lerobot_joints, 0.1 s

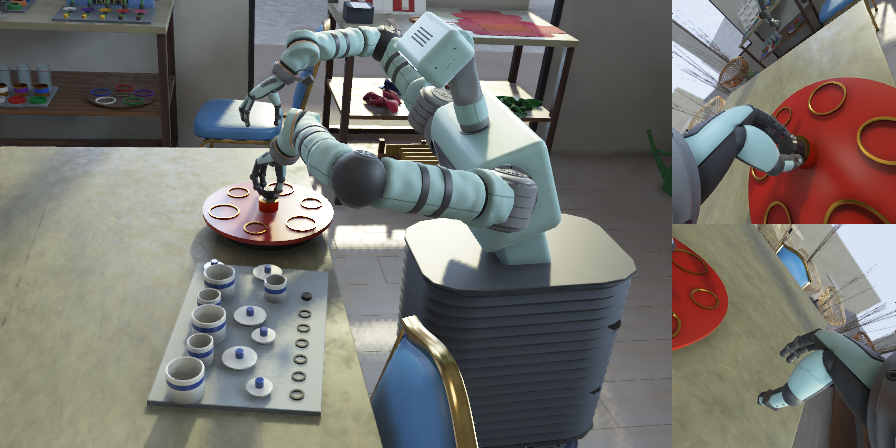R joints 127 106 -90 119 -113 73 -161, 558 -333 151, 0 0 -100, 100 9 0, 57, tips 13 4 105, 17 74 105, 3 74 105. L joints 123 44 -83 102 96 -63 60, 557 -72 88, 0 -1 -100, -64 77 -1, 23, tips 14 -22 104, 17 -59 105, 3 -56 105. Torso joints 66. Base. Camera 676 1303 765, -17 -86 -48, -99 16 7
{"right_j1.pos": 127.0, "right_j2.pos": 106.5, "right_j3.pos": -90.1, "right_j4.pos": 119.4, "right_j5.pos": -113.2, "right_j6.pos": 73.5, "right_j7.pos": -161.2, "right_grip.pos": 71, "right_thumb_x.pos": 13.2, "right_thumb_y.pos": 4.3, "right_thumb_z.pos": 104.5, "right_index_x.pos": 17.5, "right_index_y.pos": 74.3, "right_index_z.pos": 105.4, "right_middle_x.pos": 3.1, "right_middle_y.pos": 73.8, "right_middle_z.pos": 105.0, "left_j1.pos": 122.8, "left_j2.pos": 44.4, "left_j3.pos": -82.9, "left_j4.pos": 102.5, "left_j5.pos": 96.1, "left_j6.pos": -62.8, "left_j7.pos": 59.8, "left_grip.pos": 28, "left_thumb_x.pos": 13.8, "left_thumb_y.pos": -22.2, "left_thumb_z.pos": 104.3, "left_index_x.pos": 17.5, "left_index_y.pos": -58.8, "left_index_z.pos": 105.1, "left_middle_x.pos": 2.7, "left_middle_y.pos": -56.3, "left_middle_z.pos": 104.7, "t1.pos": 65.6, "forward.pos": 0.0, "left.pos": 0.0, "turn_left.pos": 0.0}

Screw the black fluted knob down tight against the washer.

{"right_j1.pos": 127.0, "right_j2.pos": 106.5, "right_j3.pos": -90.0, "right_j4.pos": 119.3, "right_j5.pos": -113.2, "right_j6.pos": 73.5, "right_j7.pos": -161.3, "right_grip.pos": 71, "right_thumb_x.pos": 13.2, "right_thumb_y.pos": 3.6, "right_thumb_z.pos": 104.5, "right_index_x.pos": 17.4, "right_index_y.pos": 74.1, "right_index_z.pos": 105.4, "right_middle_x.pos": 3.1, "right_middle_y.pos": 74.1, "right_middle_z.pos": 105.0, "left_j1.pos": 118.4, "left_j2.pos": 44.5, "left_j3.pos": -78.3, "left_j4.pos": 98.5, "left_j5.pos": 105.4, "left_j6.pos": -60.8, "left_j7.pos": 35.6, "left_grip.pos": 9, "left_thumb_x.pos": 16.8, "left_thumb_y.pos": -53.8, "left_thumb_z.pos": 90.3, "left_index_x.pos": 16.9, "left_index_y.pos": -37.8, "left_index_z.pos": 97.1, "left_middle_x.pos": 3.6, "left_middle_y.pos": -45.6, "left_middle_z.pos": 100.6, "t1.pos": 65.4, "forward.pos": 0.0, "left.pos": -0.1, "turn_left.pos": 0.0}
